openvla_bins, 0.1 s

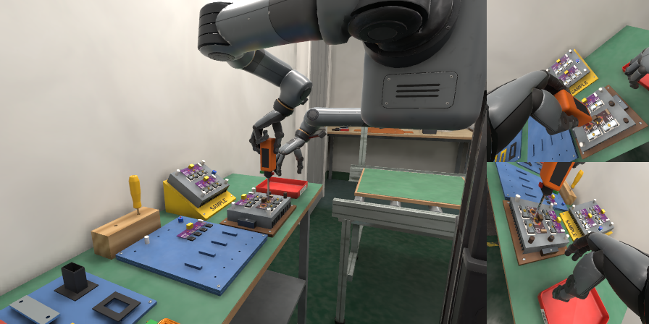R 182 36 1121, 2 97 23, -98 7 -21, 70, tips 17 3 124, 27 90 125, 6 90 125, -16 90 121. L 82 -43 932, 5 97 23, 89 7 -45, 35, tips 15 -21 123, 26 -71 124, 6 -73 124, -14 -43 57. Base. Camera 414, -2 -97 -24

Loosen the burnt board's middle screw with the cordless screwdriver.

128 128 128 128 128 128 186 128 128 128 128 128 128 128 128 128 128 128 128 127 126 128 128 128 128 53 128 128 128 128 128 128 128 128 128 128 128 128 128 128 128
